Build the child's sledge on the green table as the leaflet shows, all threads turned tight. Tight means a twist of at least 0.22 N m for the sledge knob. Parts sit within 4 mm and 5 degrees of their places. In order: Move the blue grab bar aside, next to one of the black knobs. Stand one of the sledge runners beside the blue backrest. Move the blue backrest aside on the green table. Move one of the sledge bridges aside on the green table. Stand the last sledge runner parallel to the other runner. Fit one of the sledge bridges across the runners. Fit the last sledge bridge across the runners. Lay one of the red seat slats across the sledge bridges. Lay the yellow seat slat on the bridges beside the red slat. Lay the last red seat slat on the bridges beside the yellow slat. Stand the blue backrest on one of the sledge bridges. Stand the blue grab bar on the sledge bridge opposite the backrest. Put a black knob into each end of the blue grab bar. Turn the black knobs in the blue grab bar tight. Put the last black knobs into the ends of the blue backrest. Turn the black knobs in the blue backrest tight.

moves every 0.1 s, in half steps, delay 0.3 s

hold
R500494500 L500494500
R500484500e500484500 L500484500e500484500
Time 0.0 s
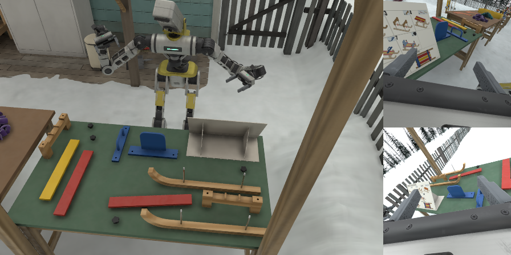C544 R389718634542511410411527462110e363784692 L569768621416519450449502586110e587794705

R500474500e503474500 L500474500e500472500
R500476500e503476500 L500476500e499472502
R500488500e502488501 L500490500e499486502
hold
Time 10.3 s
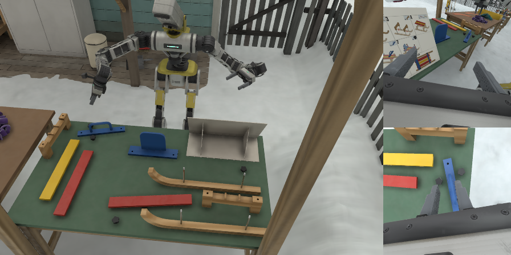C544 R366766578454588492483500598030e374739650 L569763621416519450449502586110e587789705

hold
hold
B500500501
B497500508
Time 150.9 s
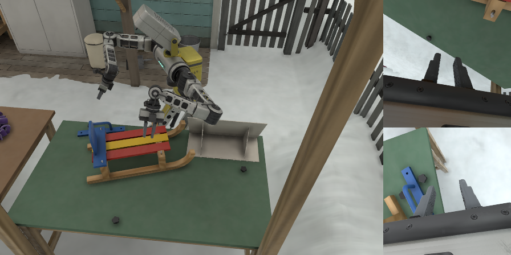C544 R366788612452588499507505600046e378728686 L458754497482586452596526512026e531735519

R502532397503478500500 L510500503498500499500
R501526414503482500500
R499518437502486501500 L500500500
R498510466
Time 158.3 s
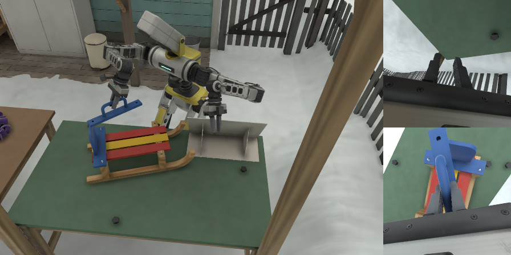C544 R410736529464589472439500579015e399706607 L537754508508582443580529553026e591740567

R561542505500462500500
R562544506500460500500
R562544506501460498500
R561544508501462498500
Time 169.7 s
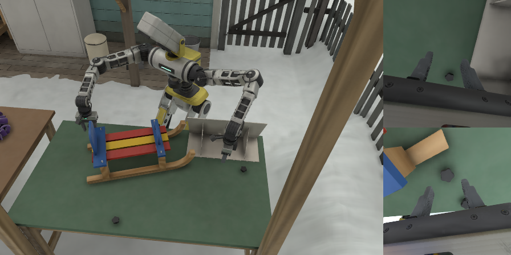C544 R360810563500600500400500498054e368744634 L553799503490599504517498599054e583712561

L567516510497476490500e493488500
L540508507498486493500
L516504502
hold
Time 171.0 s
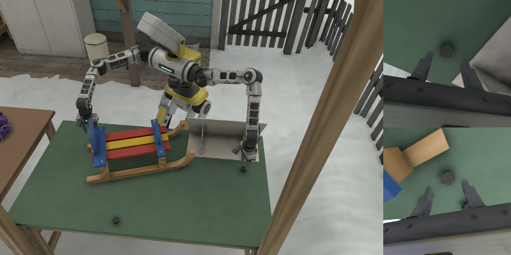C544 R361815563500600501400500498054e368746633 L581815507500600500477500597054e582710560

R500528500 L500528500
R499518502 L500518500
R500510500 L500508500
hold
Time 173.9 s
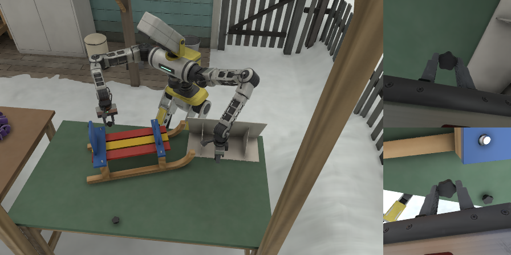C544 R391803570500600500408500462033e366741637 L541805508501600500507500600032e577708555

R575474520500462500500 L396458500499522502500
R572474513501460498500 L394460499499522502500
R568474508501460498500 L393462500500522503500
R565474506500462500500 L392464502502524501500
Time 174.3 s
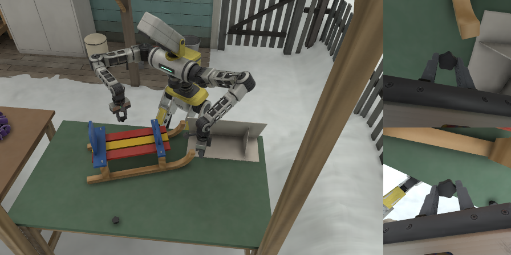C544 R409797575499600500422499437033e367739635 L519796508501600500524500597032e571708548

R563474499500462500500 L391464499499524502500
R563474492500462500500 L391464499499524502500
R562474486501462498500 L393464500499524502500e423494476
R562474484501462498500 L397468501500522503500e433510476
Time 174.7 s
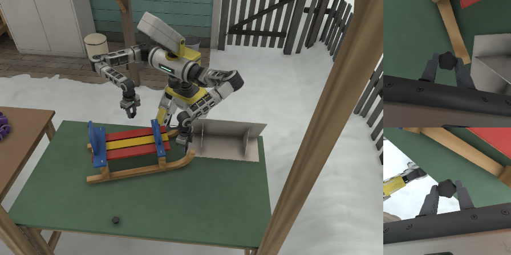C544 R423792577500600500443500418033e370736628 L496788508501600501540499592032e555702541

R564474480500462500500 L417474498500518503500e445514480
R565474479500462500500 L438480499500514500500e457508488
R568472476500462500500 L467488501
R568474476500462500500
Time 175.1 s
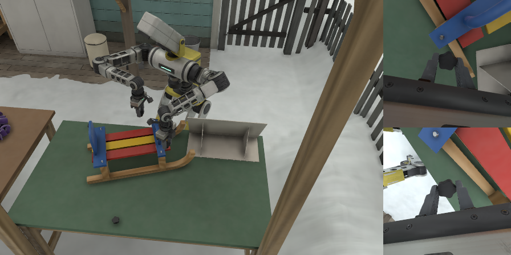C544 R436786574500600500469500405033e377733618 L474781509500600500554500584032e538700536

R557480480500468500500
R542486486498478499500
R523492492498488499500
hold
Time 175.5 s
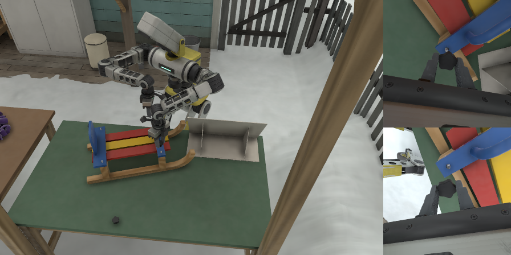C544 R449781569500600501493501400033e388730608 L468779509500600500558500581032e531701534

hold
hold
R498516499 L501516498
R498532499 L502532497
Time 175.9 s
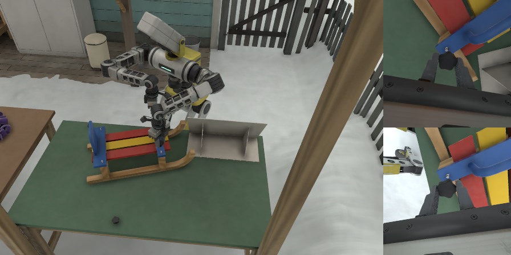C544 R455779567500600500504500400033e393729604 L468779509500600500558500581032e532701534

R500542497 L502542497
R501540498 L501538498
R501530498 L501530498
R500520500 L501520498
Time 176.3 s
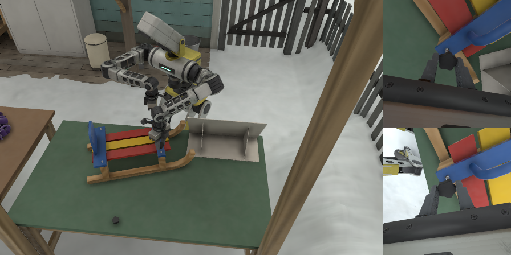C544 R454782567500600500504500400033e393731604 L469783508500600500558500581032e531702534

R500512500 L500512500
R500508500 L500508500
hold
hold
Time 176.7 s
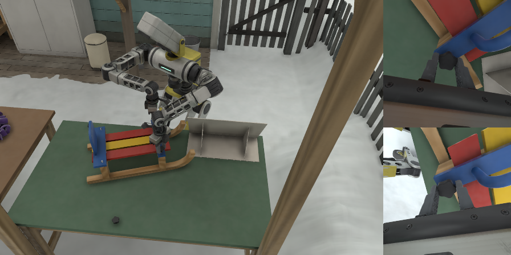C544 R454789567500600500504500400033e393734604 L469789508500600500558500581032e530705532

R500500500500542500505 L500502500500544500506
R500500500500584500500 L500502500500590500500
R500500500501602498500 L500502500500610500500
R500500500500602500500 L502500501500610500500
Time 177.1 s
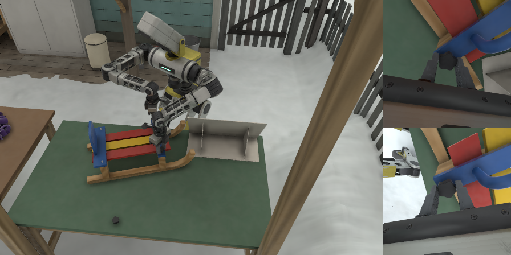C544 R454790567500600500504500400032e392735604 L469790508500600500558500581032e530705532

R500500500500602500500e499488502 L502500501500610500500
R501500498500604500500 L502500501500612500500
R501500498500604500500 L502500501500612500500
R500500497498604499500 L504500501500610500500
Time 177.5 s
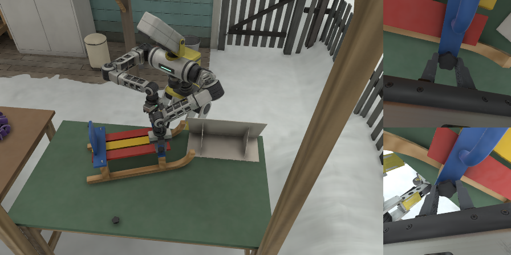C544 R454790567500600500434500425033e392735604 L469790508500600500599500514033e532708531

R498500499498602499500 L504500501500610500500
R498500499498602499500 L504500501501610498500
R498500499500604500500 L504500501500610497500e501500498
R498500499500604500500 L504500501498610499500
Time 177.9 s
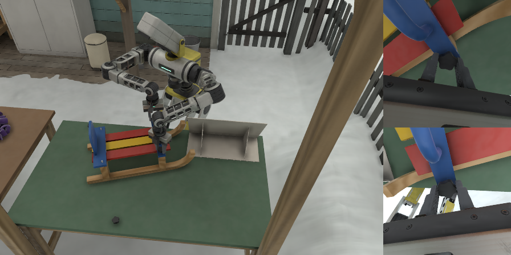C544 R455790567500600500402500481033e393733604 L468790508499600500584500446033e534712530

R498500499498604499500 L506500499498612499500
R498500499499604502500 L504500498498612499500e499498502
R498500499499604502500 L504500498498610499500
R498500499499588502510 L504500498498610499500
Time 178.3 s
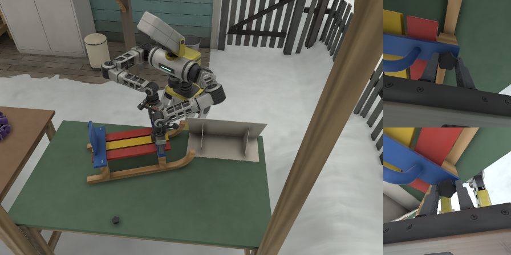C544 R455790567500600501415500553033e393731604 L469790508499600500520500402033e534713529

R498500499500514500508 L504500498498610499500e500498500
R500500500500436500500 L504500495498610499500e496492502
R500500500500396500500 L504500495498610499500
R500500500500386500500 L504500495497610500500
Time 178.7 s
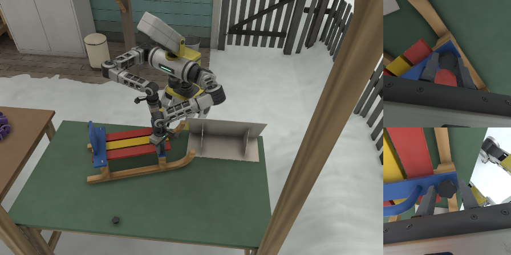C544 R455790567500600500473500596042e393730604 L469790509500600501434500425033e534714529

R500500500500386500500 L502500497497610500500e500494503
R500500500500386500500 L501500496497610500500
R500500500500386500500 L501500496497612500500
R500500497500386500500 L501500496499596502510
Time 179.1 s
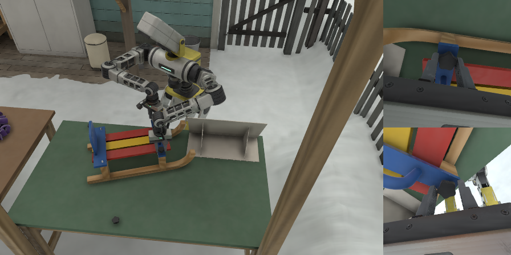C544 R454790567500600500415500553041e393732604 L469790509500600501400500495033e534714529

R500500500500386500500 L501500496500520500509
R500500500500386500500 L500500497500438500500
R500500500500386500500 L500500497497394500500
R501500498500386500500 L501500496497384500500
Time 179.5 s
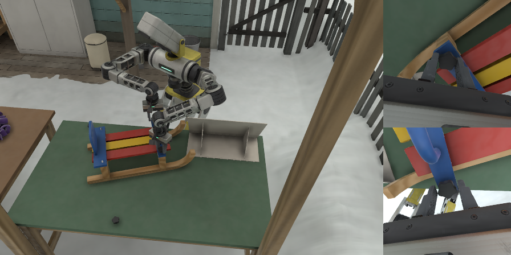C544 R454790567500600500404500473041e392733604 L469790509500600501420500560033e535714529

R500500500500386500500 L498498499500384500500
R500500500499388502500 L500498500502386501500
R498500499499388502500 L498500499500386500500
R500500500502386501500 L500500500500386500500
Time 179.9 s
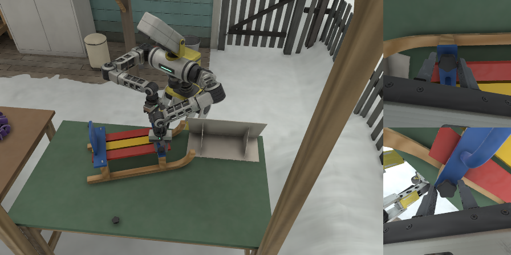C544 R455790567500600500446500416041e392734604 L469790508500600500400500502042e534711530

R500500500502386501500 L500500500500386500500
R500500500500386500500 L500500500500386500500
R500500500500386500500 L500500500500388500500
R500500500502386501500 L500498500500388500500e496492502
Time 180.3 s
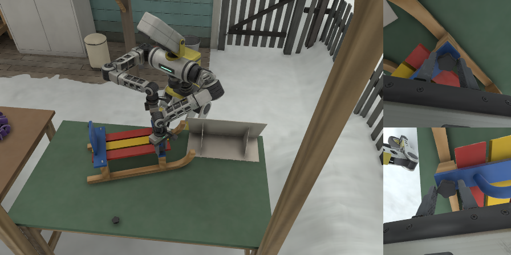C544 R454790567500600500525500403041e393735604 L469790508500600500432500427042e532708531

R502500501502386501500 L500500500500386500500e500500500
R500500500500386500500 L500500500502386501500
R500500500500386500500 L500500500502386501500e500500500
R500500500500402500487 L500498500500386500500e501500498
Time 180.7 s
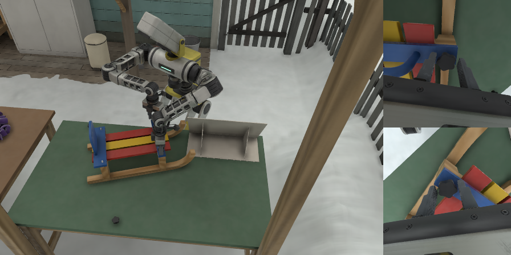C544 R454790567500600500593500463041e393735604 L469790508500600500517500402042e530705532

R500500500500478500500 L500502500500386500500e501504498
R498502499500562500500 L499502502500386500500e500500500
R500502500500606500500 L500500500500386500500e501504498
R500502500500614500500 L500500500500386500500
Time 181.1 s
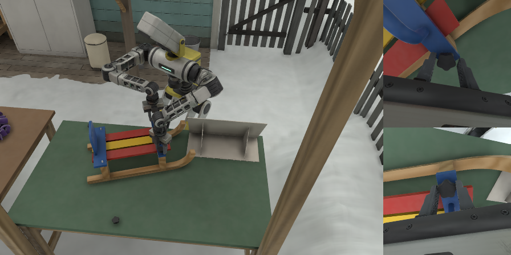C544 R455790567500600500595500530033e392736604 L469790508500600500579500438042e530705532

R498500499500614500500 L500500500502388501500e500502500
R498500499500614500500 L500498500500388500500
R498500499498614499500 L501500498500386500500e504504498
R498500499498614499500 L498500499500400500487
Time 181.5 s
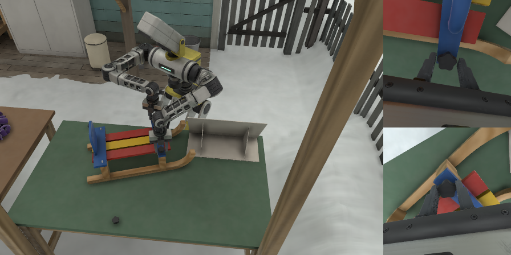C544 R455790567500600500592500461033e393735604 L469790508500600500596500526042e530704532

R498500499500614500500 L500502500500478500500
R498500499500614500500 L497500500500562500500
R500500500500614500500 L498500499500606500500
R500500500498614499500 L500500500500614500500
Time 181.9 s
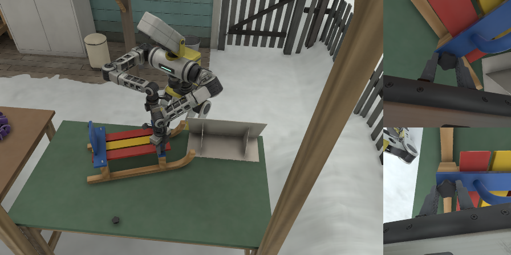C544 R455790567500600500534500406033e393735604 L469790508500600500555500583033e530705532

R500500500498614499500 L499500502500614500500
R498500499500614500500 L499498502500614500500e513522492
R498500499499614502500 L500498500500614500500
R499500502499614502500 L502498501500614500500
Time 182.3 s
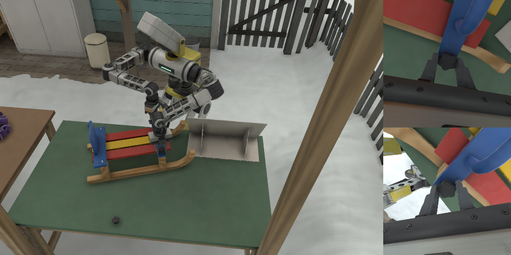C544 R455790567501600500453501411033e393734604 L469790508500600500597500525033e531707531

R499500502499614502500 L502498501500614500500
R499500502500614500500 L502498501500614500500
R500500500500614500500 L503498500500614500500
R500500500499614502500 L503498500500614500500e500500500
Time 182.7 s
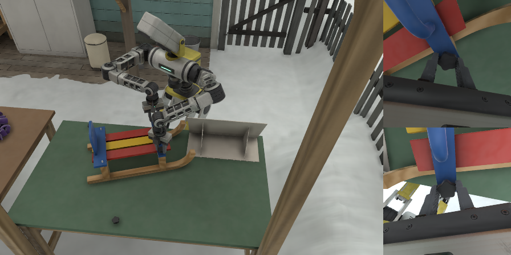C544 R455790567501600500403501475033e392734604 L469790508500600500584500445033e533711530

R500500500500614500500 L503498500500614500500
R499500502500614500500 L503498500498612499500
R500500500500614500500e502486501 L504498498498612499500e499496502
R500500500500598500510 L504498498498614499500
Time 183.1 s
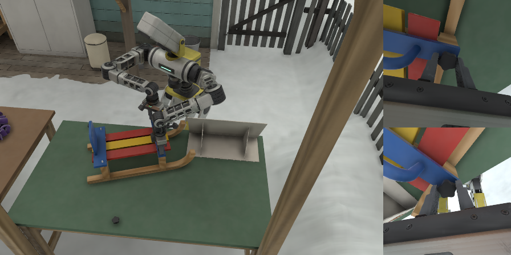C544 R455790567500600500416500554033e393733604 L469790508500600500516500401033e534713529

R500500500500522500508 L504498498498614499500
R500500500500438500500 L504498498498614499500e499494502
R500500500500396500500 L502498497498614499500
R500500500500386500500 L502498497498614499500
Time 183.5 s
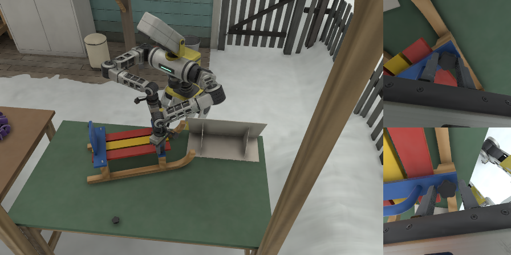C544 R454790567500600500472500596043e393731604 L469790509500600501438500422033e534713529

R500500500500386500500 L502498497499612502500e502496501
R500500500500386500500 L501498496499612502500
R500500500500386500500 L501498496497614500500
R500500500499394502500 L501498496497606500500
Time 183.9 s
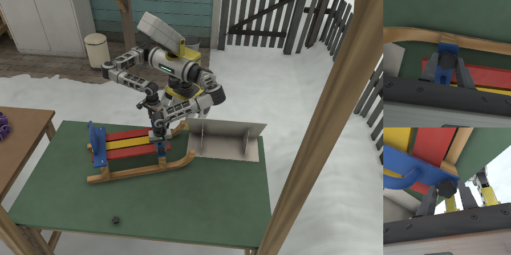C544 R454790567500600500415500553041e392732604 L469791509500600501400500493033e534714529

R500500500499432502500 L501498496499568502500
R500500500500474500500 L500498497500526500500
hold
hold
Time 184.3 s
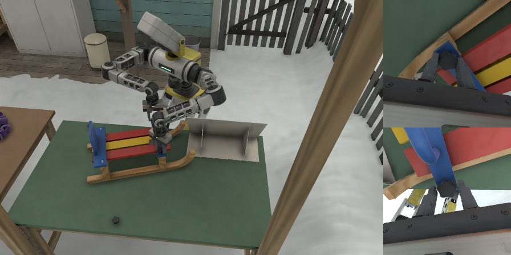C544 R454790567500600500402500478041e392733604 L469791509500600500423500564033e535714529

R500500500500456500500 L498498496499454502510
R500500500502408501500 L498498496497408500508
R500500500502388501500 L500498497500386500500
R500500500500386500500 L502500501500384500500
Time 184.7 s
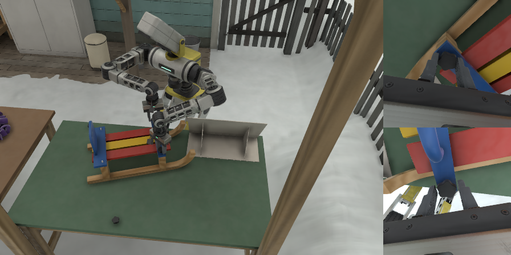C544 R454790567500600500404500471041e392733604 L469791509500600501425500566033e535715529

R500500500500386500500 L500500500500386500500
R500500500500386500500 L500500500500386500500
R500500500500386500500 L500500500500386500500
R500500500500386500500 L500500500500386500500
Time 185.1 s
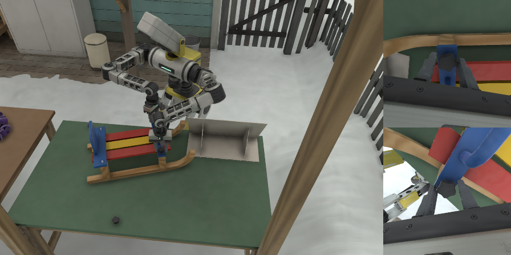C544 R454790567500600500455500411041e393734604 L469790508500600500400500491041e534712530

R500500500500386500500 L499500502502388501500
R500500500502388501500 L500500500502386501500
R500500500502388501500 L500500500500386500500
R500500500500386500500 L500498500500386500500e492490504
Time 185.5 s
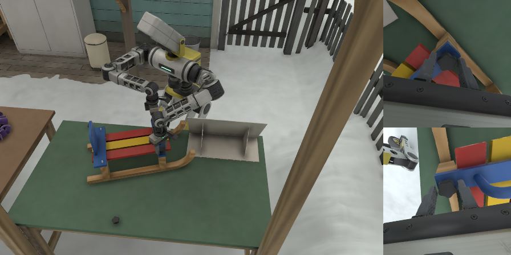C544 R454790567500600500536500407041e392735604 L469790508500600499439500420041e532708531

R500500500500386500500 L500500500500386500500
R502500501500386500500 L500500500502386501500e501502498
R500500500500386500500 L500500500500388500500e501504498
R500500500500402500487 L503500500501388498500
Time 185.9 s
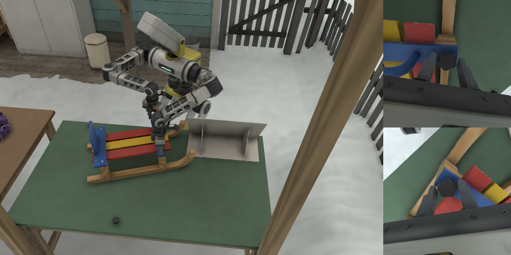C544 R454790567500600500588500453041e392735604 L469790508500600500508500400041e530705532

R500500500500478500500 L500500500500386500500e500500500
R500498500500562500500 L498498499500386500500
R500498500500606500500 L502502501502386501500e504506498
R500498500500614500500 L499498502500386500500e503502500
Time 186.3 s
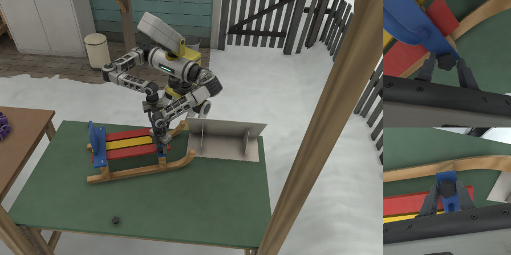C544 R454790567500600500594500533034e392736604 L469790508500600500584500446041e529704533

R500498500500614500500 L502500501500386500500e505506496
R500498500500614500500 L498500499500386500500
R500498500500614500500 L500502500500386500500e500500500
R498498499498614499500 L500500500500402500487
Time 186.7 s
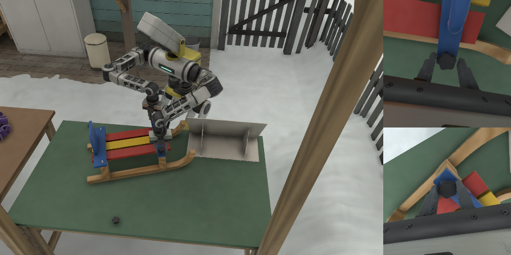C544 R455790567500600500592500461033e393735604 L469790508500600500596500526041e530705532

R500498500500614500500 L500500500500478500500
R498498499500614500500 L500498500500562500500
R500498500498614499500 L500498500499606502500
R500498500497614500500 L500498500500614500500
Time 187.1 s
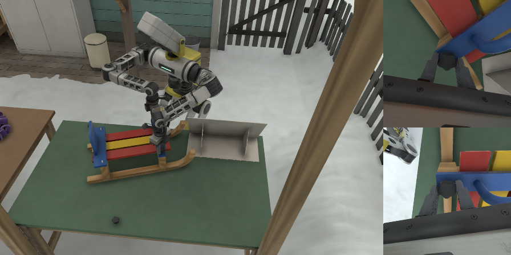C544 R455790567500600500534500406033e393735604 L469790508500600500555500583034e530704532

R500498500500614500500 L500498500500614500500
R500498500500614500500 L500498500500614500500
R500498500499614502500 L500498500500614500500e510522493
R499498502499614502500 L500498500500614500500
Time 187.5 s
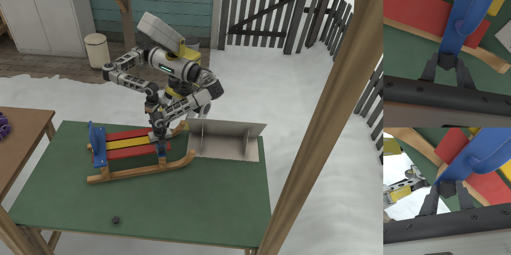C544 R455790567500600500463500407033e393734604 L469790508500600500594500534034e531707531

R500498500500614500500 L502498501500614500500
R500498500499614502500 L503498500500614500500
R500498500499614502500 L503498500500614500500
R500498500500614500500 L503498500500612500500e502498501
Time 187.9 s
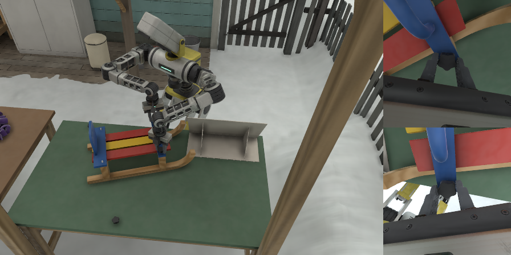C544 R455790567500600500403500475033e393734604 L469790508500600500583500445034e533711530

R500498500500614500500 L503498500500612500500
R500498500499614502500 L503498500498614499500
R500498500499614502500 L503498500498614499500e499496502
R500498500500598500510 L503498500500614500500
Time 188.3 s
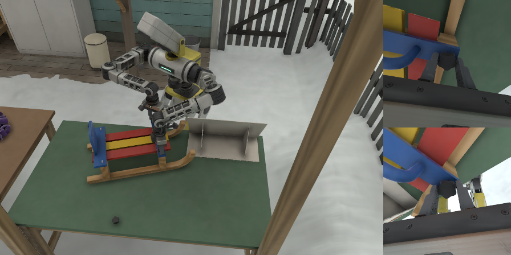C544 R454790567500600500416500554033e393733604 L469790508500600500516501401034e534713529

R500498500500522500508 L501498498500614500500
R500498500500438500500 L502498497499614502500e499494502
R500500500500394500500 L502498497499614502500
R500500500500386500500 L502498497497614500500
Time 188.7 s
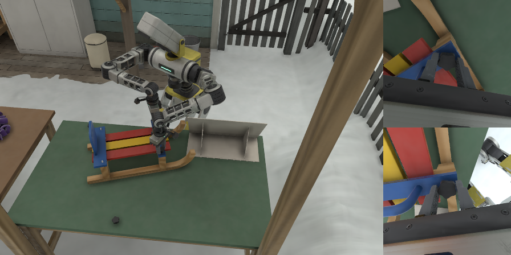C544 R454790567500600500472500596044e393732604 L469791508500600501438501422034e534713529

R502500501500386500500 L502498497497614500500e502498501
R502500501500386500500 L501498498497614500500
R500500500500386500500 L500498497497612500500
R500500500500386500500 L500498497500598500510
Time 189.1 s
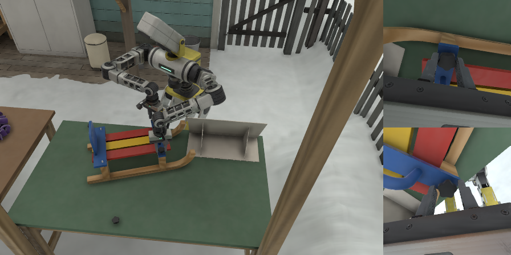C544 R454790567500600500421500561041e393733604 L469791508500600501402500483034e534714529

R500500500500388500500 L500498497500522500508
R500500500500388500500 L500498497499438502500
R500500500499386502500 L500500500500396500500
R500500500499386502500 L502500501500388500500
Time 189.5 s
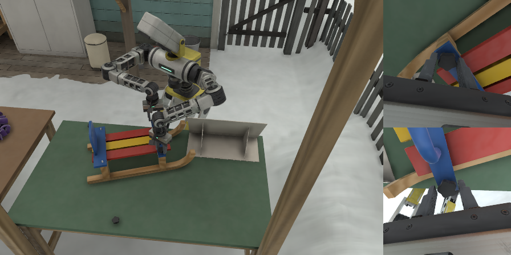C544 R455790567500600500404500473041e392734604 L469790508500600500420500560043e535714529

R500500500500386500500 L500500500500386500500
R500500500502386501500 L499500502500386500500
R498500499502386501500 L500500500500386500500
R500500500500386500500 L500500500500386500500
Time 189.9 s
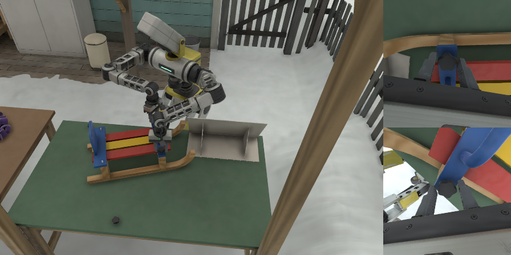C544 R455790567500600500455500411041e393734604 L469790508500600500400500491042e534712530

R500500500500386500500 L500500500500386500500
R500500500500386500500 L500498500500386500500
R500500500502386501500 L500500500502386501500
R500500500502388501500 L500500500502386501500e493492502
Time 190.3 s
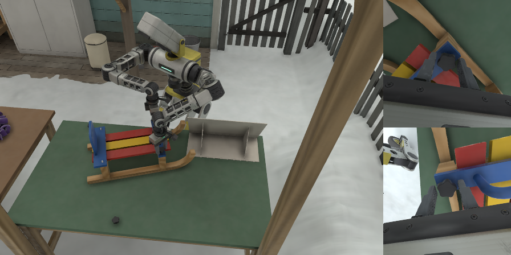C544 R454790567500600500535500406041e393735604 L469790508500600500439500421042e532708531

R500500500500388500500 L500500500500386500500
R500500500500386500500 L500500500500386500500e497498500
R500500500500386500500 L499500502500388500500e500500500
R500500500502402501487 L501500498502388501500e500500500
